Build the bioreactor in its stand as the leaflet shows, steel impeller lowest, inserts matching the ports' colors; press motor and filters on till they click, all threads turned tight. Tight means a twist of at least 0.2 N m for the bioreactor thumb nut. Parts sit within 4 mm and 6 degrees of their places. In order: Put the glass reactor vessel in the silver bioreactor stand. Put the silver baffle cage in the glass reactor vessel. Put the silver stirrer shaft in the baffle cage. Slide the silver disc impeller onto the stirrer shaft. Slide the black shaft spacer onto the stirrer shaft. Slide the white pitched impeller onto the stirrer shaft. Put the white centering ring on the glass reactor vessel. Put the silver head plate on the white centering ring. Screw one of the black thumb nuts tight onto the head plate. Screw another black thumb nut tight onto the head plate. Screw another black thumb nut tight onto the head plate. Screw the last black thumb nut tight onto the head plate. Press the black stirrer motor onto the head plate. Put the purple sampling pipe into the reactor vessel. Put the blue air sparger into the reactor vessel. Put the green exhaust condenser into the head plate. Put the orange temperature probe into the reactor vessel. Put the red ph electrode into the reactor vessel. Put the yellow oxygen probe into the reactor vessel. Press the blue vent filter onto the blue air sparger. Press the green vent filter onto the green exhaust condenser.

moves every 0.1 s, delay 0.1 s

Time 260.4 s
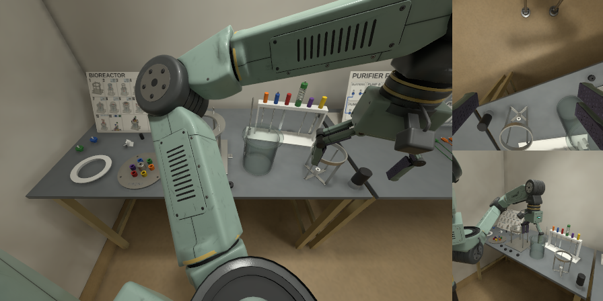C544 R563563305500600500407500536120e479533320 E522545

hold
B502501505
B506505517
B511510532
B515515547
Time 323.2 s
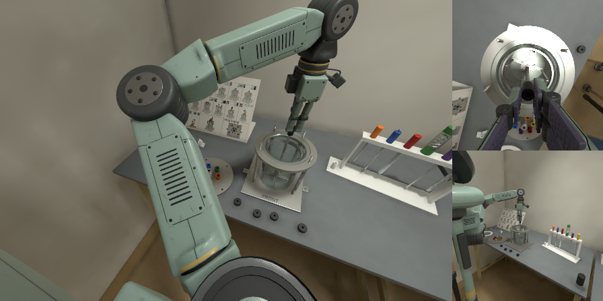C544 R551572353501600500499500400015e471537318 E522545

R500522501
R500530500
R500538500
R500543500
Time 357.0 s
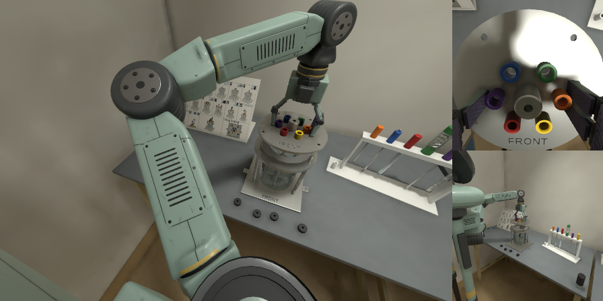C544 R550574353500600500593500464099e471534316 E522545

hold
hold
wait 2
R499496500
R500497500
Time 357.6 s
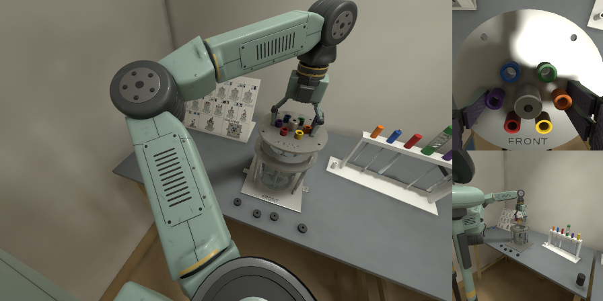C544 R550574353500600500593500464099e470534316 E522545

R500499500
R500499499
R499499499499499500500
R499498499
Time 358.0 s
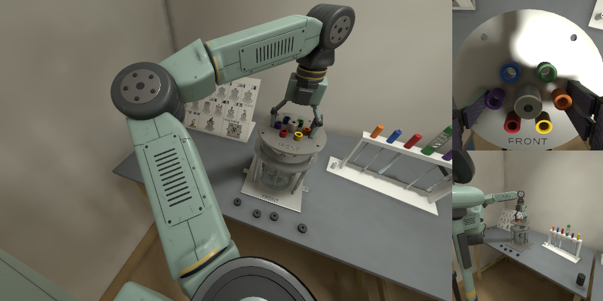C544 R550576353500600500593500464099e470535317 E522545

R500499499500500500500
R500499499
R499499499
R499499500
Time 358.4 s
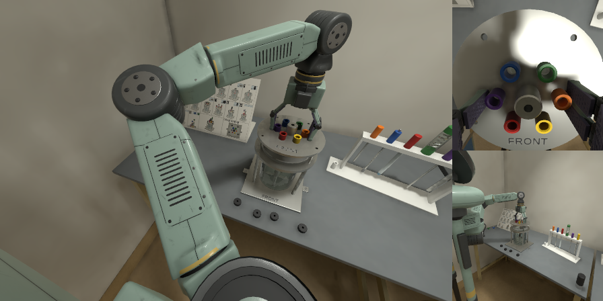C544 R550578353500600499594500465099e470536317 E522545

R500499499
R500499499
R500498499
R500499499
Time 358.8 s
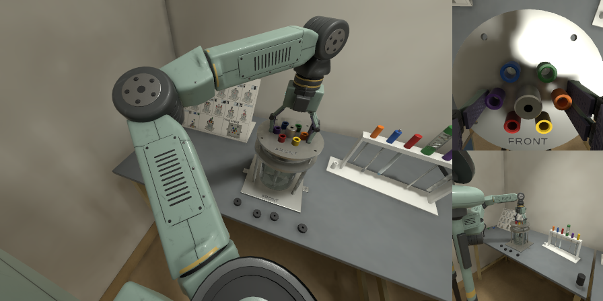C544 R550580353499600499594500465099e469537317 E522545

R500499499
R499499499
R499499499
R500499499
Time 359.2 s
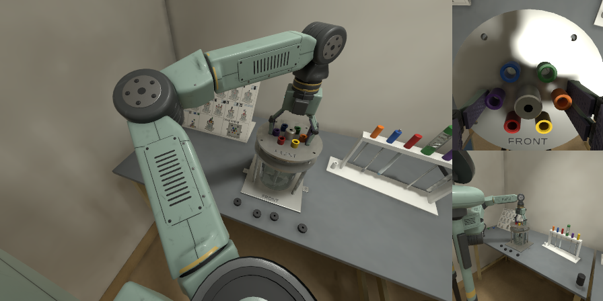C544 R550583353499600499594500465099e469538318 E522545

R500499499
R500498499
R500498500
R500499500
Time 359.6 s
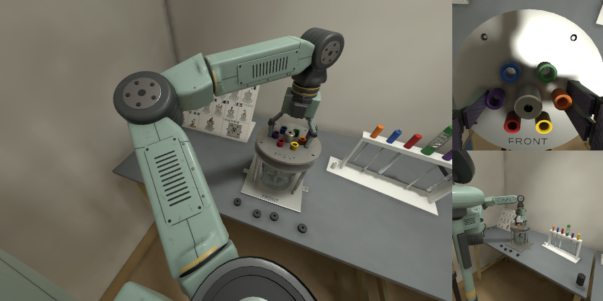C544 R550585353499600499594500465099e468539318 E522545

R500499499
R499499499
R499499499
R499499499
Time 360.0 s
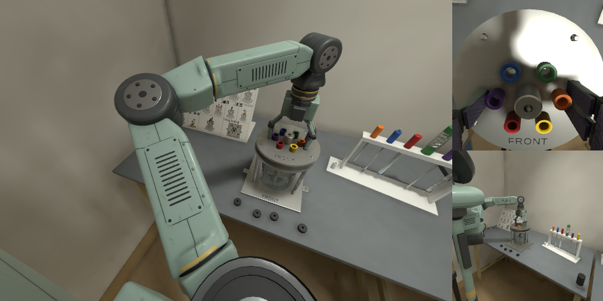C544 R550587353500600499594500465099e468540318 E522545

R500499499
R500498499
R500499499
hold
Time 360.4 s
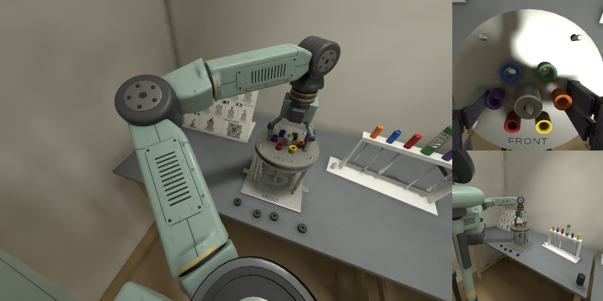C544 R550589353500600499594500465099e468540319 E522545

hold
R500494500
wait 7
R500499499500500500515
hold
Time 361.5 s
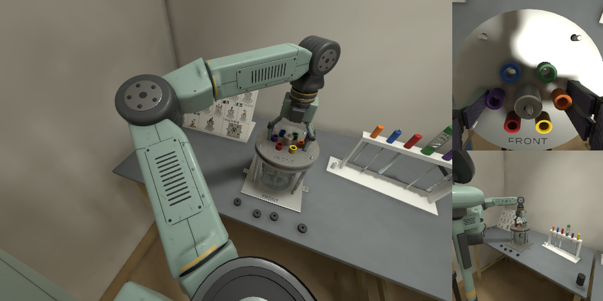C544 R550589353499600499593500465099e468540319 E522545

hold
hold
hold
hold
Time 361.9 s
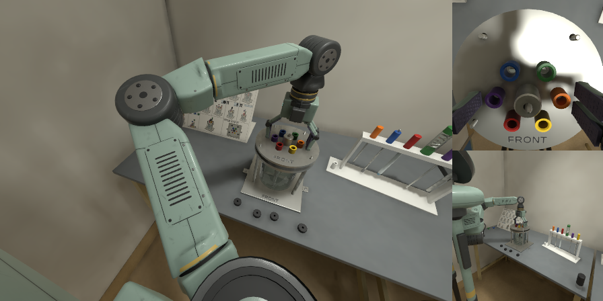C544 R550588353500600499593500465114e468540319 E522545

R499500500
R500497500
R500490499
R501478499
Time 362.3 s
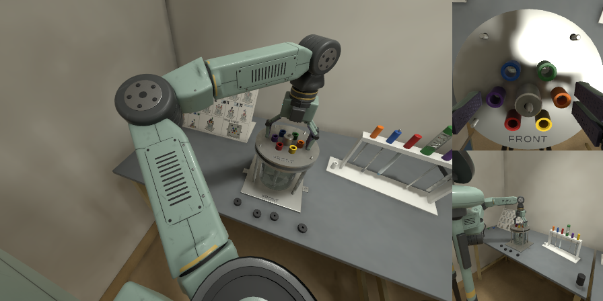C544 R550587353500600499594500465114e468540319 E522545

R501471499501500500460
R502473494501499500460
R503482485500499500460e501494497
R506491472500499500460e498506502
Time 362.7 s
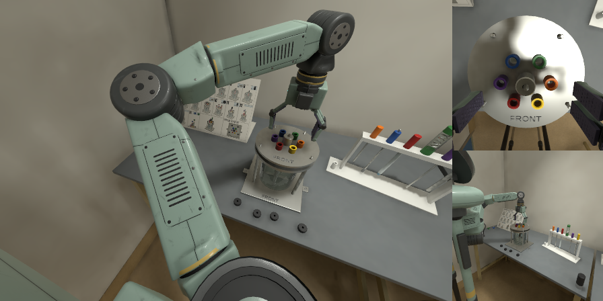C544 R551576351500600500594500465108e470535317 E522545

R508499460500498500460e496506501
R510506453500497500460
R510511448499497500460e497499498
R510517447499498500462e501511507
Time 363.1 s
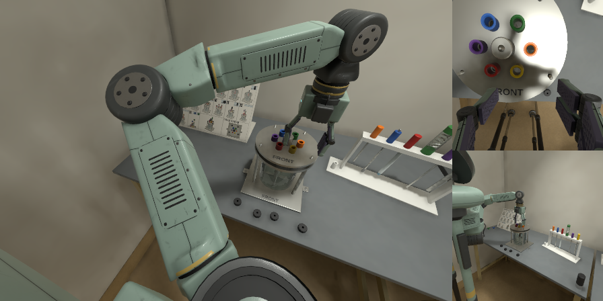C544 R555577333500600501595500468074e468536316 E522545

R510521450499498500500e503511509
R510528455499497500500e505506506
R509535459499497500500e507514511
R507540467499498499500e508524516
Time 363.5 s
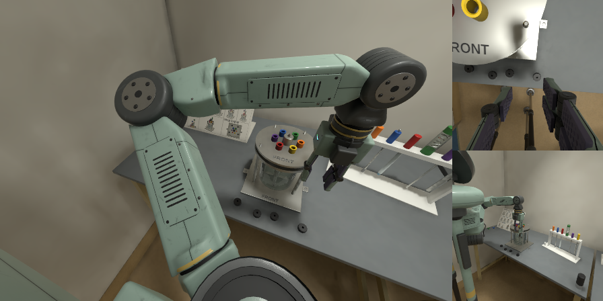C544 R559587313500600501596501472040e470538319 E522545

R505543476499498499500e507521513
R503548483499497500500e506516510
R502549488
R502546493500498499500
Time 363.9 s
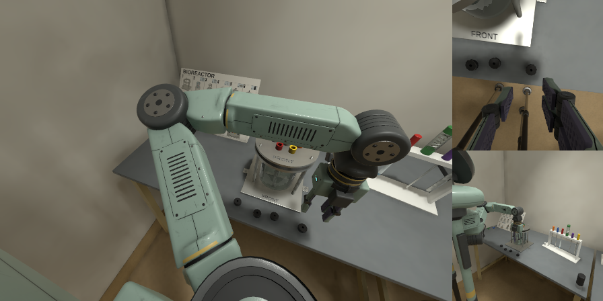C544 R561607303500600500597500475040e473547324 E522545

R501539497500498499500
R500528499
R499516500
R500506500
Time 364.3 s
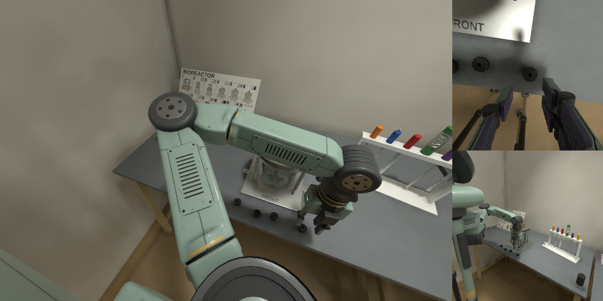C544 R561622302500600500597500477040e475552327 E522545

hold
R500500500
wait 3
R500501501
R500501502
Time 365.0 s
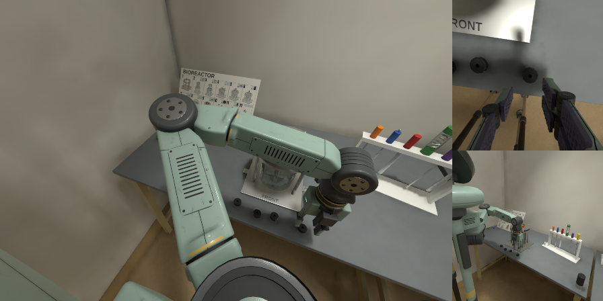C544 R561623302500600500597500477040e475553327 E522545

hold
hold
hold
R501504501
R503509503500499500500
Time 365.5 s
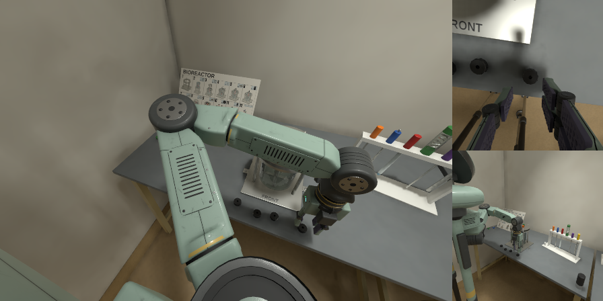C544 R561624302500600500597500477040e475553327 E522545

R504515505
R505520505
R503522503
R501519501
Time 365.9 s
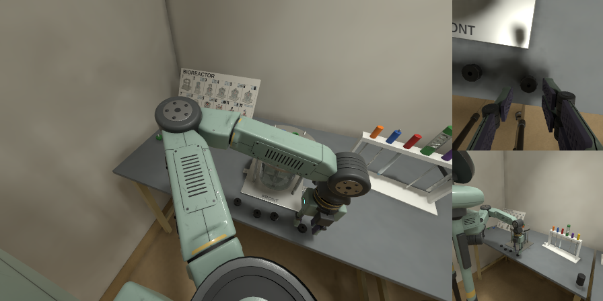C544 R563630304500600500598500478040e477556329 E522545

R500514500
R500510500
hold
hold
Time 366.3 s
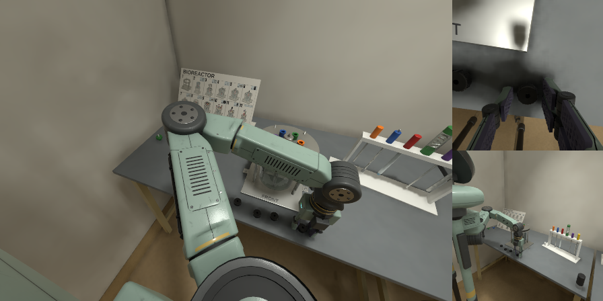C544 R563637304500600500598500478040e478559330 E522545

R500500500
R500500500500500500475
hold
hold
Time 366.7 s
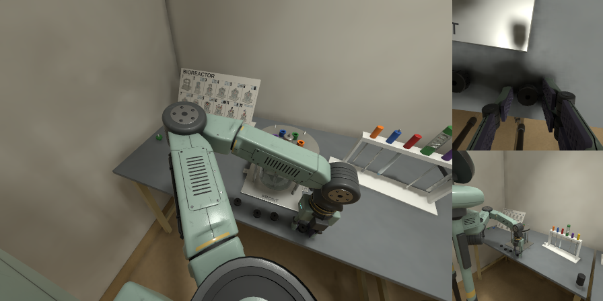C544 R563637304500600500598500478039e478559330 E522545

hold
hold
hold
hold
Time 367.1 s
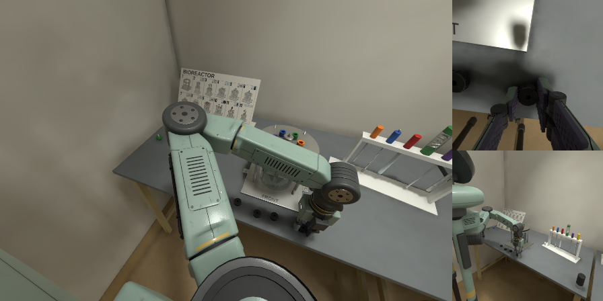C544 R563637304500600500598500478025e478559330 E522545

hold
hold
hold
R498496498
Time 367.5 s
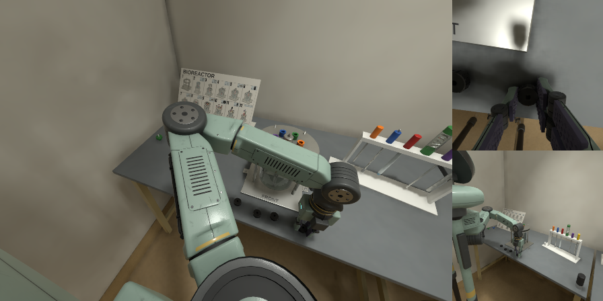C544 R563637304500600500598500478024e478559330 E522545

R496492495
R495488494500498500500
R495483495500496500500e493495496
R495476496500492501500
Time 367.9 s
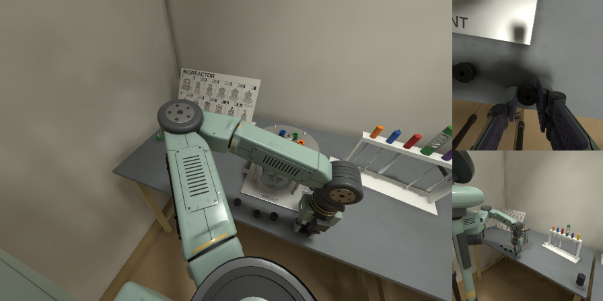C544 R562633302501600500598499480024e477557329 E522545

R497469497500488501500
R498462498500485500500
R498459498499483500500
R497457499499482500500e495489493
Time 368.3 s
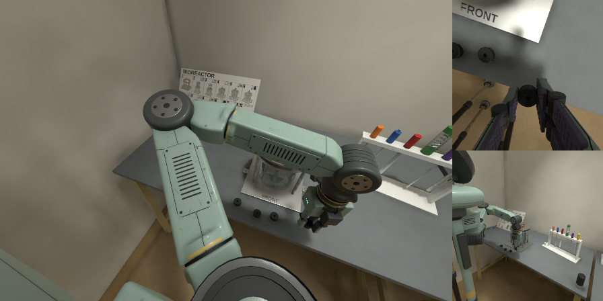C544 R560618301501600501600499499024e474550326 E522545

R498456500499482500500e497497497
R499457504500482501500e498489495
R499458508500482501500
R500459512500482501500e499480490
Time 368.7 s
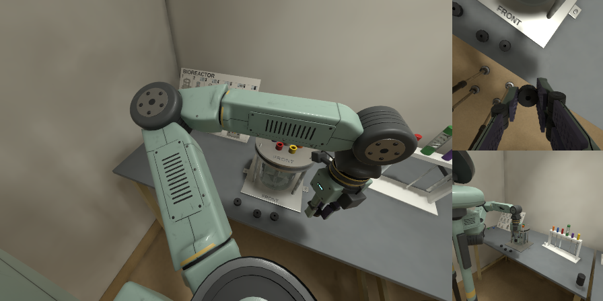C544 R559599302500600501597500525024e471545323 E522545

R502461517499482500500e503495499
R503466524499483500500e504498501
R504472529500484500500e505492498
R506478534501483501500e506488497
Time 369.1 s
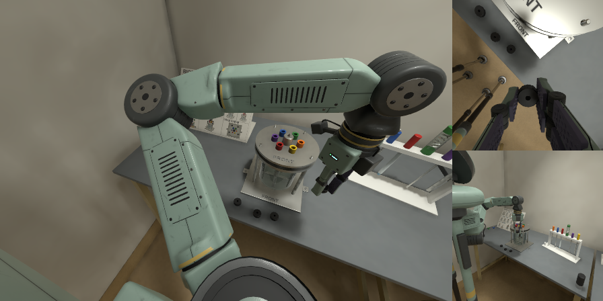C544 R560583310500600500587500549024e472541321 E522545

R507484538501482501500
R507489541500482500500
R507494540501484499500
R506501535501486500500
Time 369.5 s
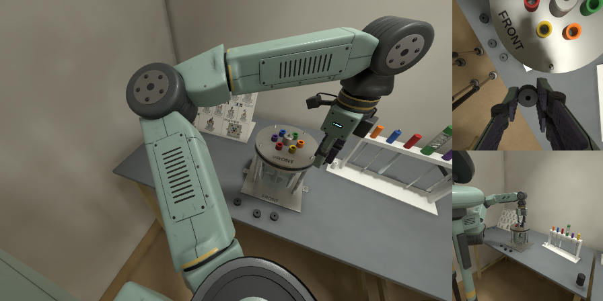C544 R562577324499600499573501568024e475536320 E522545

R505507526501488500500
R503509514501492500500
R501509506501495499500
hold
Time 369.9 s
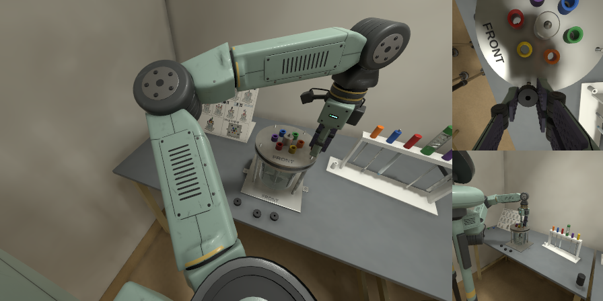C544 R564579336500600500560500580024e477535320 E522545

hold
R500500500500500500500
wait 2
R500502500
R500503500
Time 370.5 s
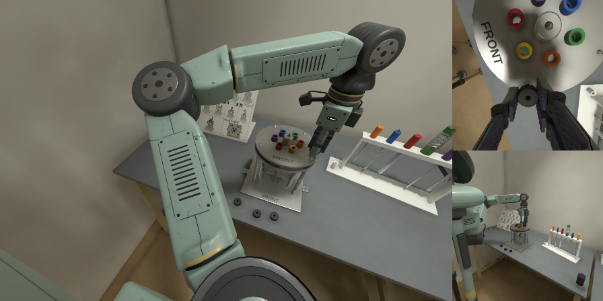C544 R564580336500600500559500581024e477536320 E522545

R500504500
R500505500
R500505500
R500505500
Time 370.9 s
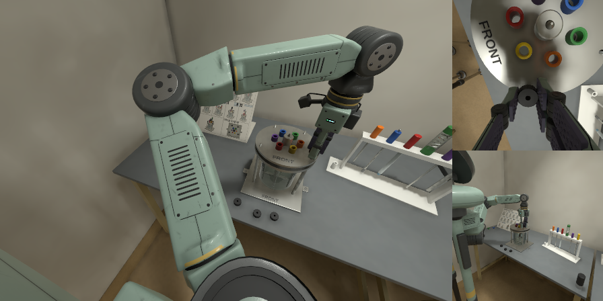C544 R564582336500600500559500581024e476536321 E522545

R500505500
R500505500
R500504500
R500505500
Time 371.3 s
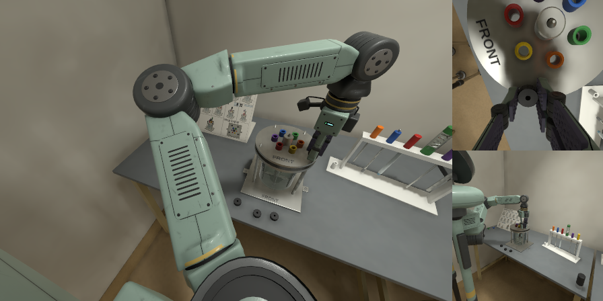C544 R564584336500600500559500581024e476537321 E522545

hold
hold
hold
R500500501500522500500e502513507
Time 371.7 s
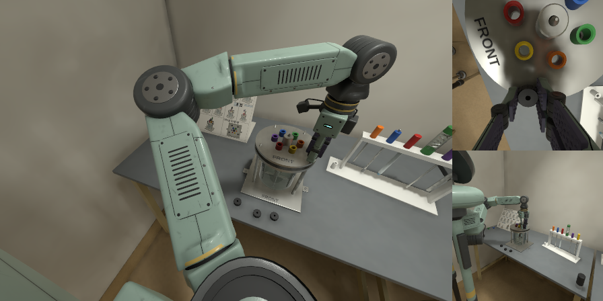C544 R564585336500600500559500581024e476537321 E522545

R500500501500544500500
R500501501500552500500
R500500501500552500500
R500500501500553500500e504512507
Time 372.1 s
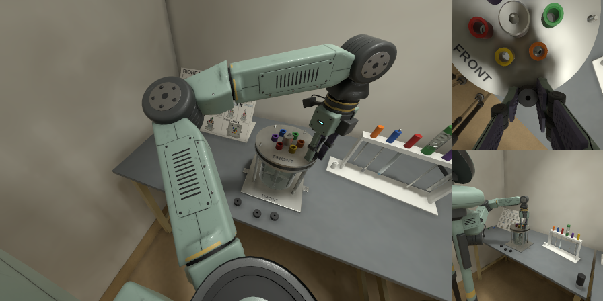C544 R564585336500600500591500541024e477544325 E522545

R500500501501553500500e502505503
R500500500501553500500e501500500
R500500500500552500500e501500500
R500500500500553500500e500499500
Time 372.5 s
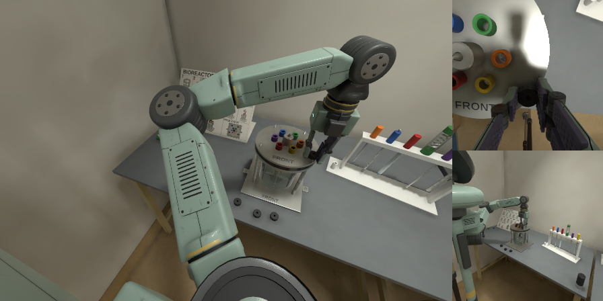C544 R564585336500600500593500464024e478548327 E522545

R500500500500553500500e501501501
R500500500500552500500e500498499
R501500500500553500500e501500500
R500499500500553500500e500500500
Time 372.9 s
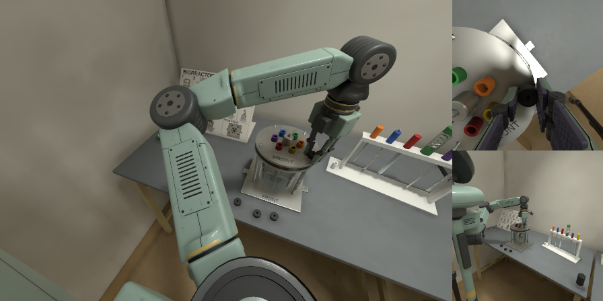C544 R564585336500600500540500408024e478548327 E522545

R500499500500553500500e501501501
R500499500500553500500e500500500
R500499500500553500500e501500500
R500499500500552500500e500498499
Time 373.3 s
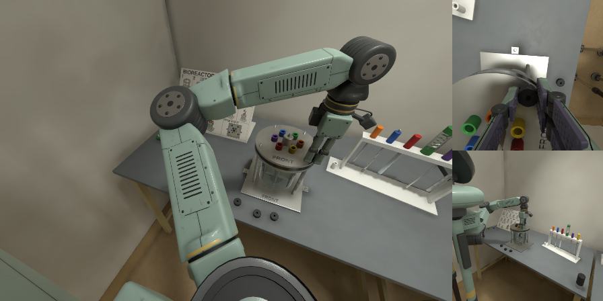C544 R564585336500600500461500408024e478549327 E522545

R500499500500553500500e501499500
R500499500500553500500e500499500
R500499500500553500500e500500500
R500499500500553500500e500496498
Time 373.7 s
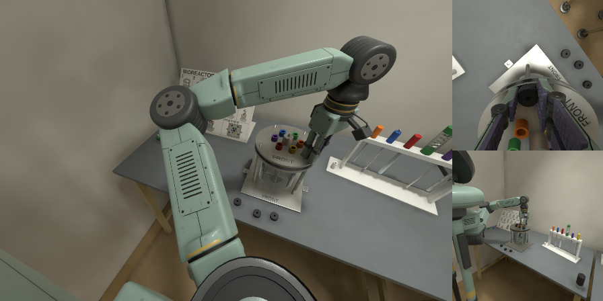C544 R564586336500600500407500463024e478548327 E522545

R500499500500553500500e501500500
R499499500500553500500e500498499
R499499500500552500500e501502501
R499499500500552501500e501501501
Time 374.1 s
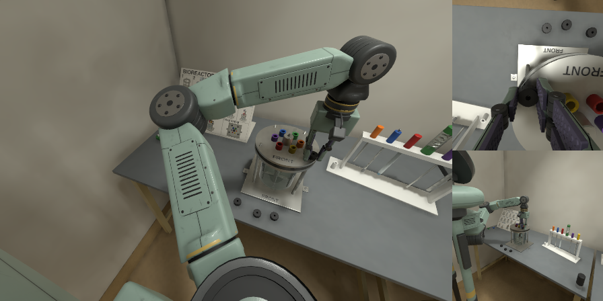C544 R564585336500600500409500541024e478548327 E522545

R499499500500550501510e501500501
R499499500500532500509
R500500501500514500500
hold
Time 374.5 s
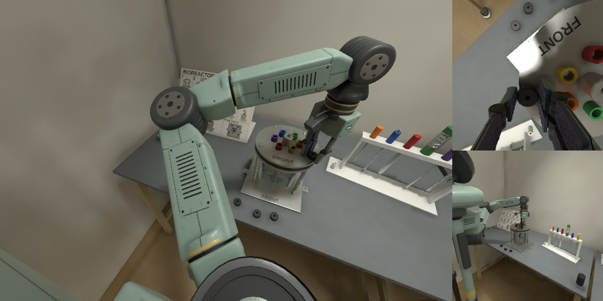C544 R564585336500600500454500589032e478549327 E522545

hold
hold
hold
hold
R500500499500477500500
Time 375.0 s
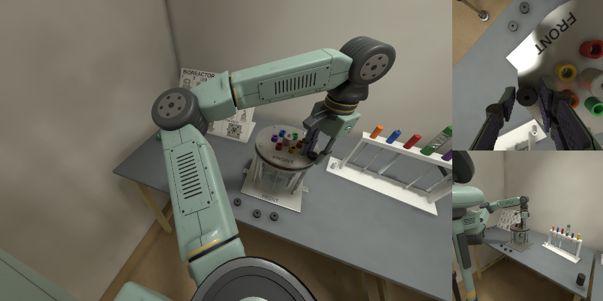C544 R564586336500600500457500590033e478550327 E522545

R500500499500454500500e496479490
R500499500500446500500
R499499501500444500500
R500500500500444500500e498489494
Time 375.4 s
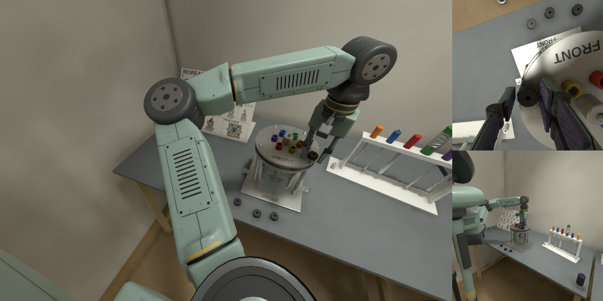C544 R564586336500600500423500563033e477543324 E522545

R500500500500445500500e499497498
R500500500500445500500e499501500
R500500500500444500500e499502501
R500500500500445500500e499500500
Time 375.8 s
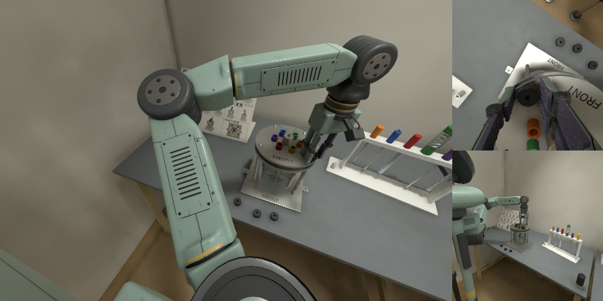C544 R564585336499600500404499474033e477539322 E522545

R500500500500445500500e500502501
R500500500500444500500e499500500
R500500500500445500500e499501500
R500500500501445500500e500502501
